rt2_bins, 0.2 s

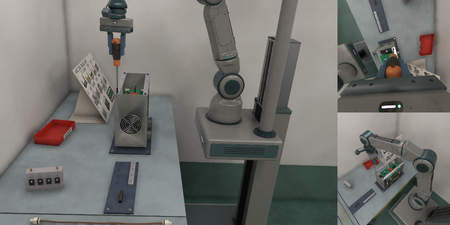R 522 109 410, 1 -1 -100, 98 -19 1, 31. Base. Camera 388 1250 639, -6 -92 -38, -100 4 6

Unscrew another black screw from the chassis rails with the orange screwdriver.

0 128 128 128 128 128 128 205 128 128 128
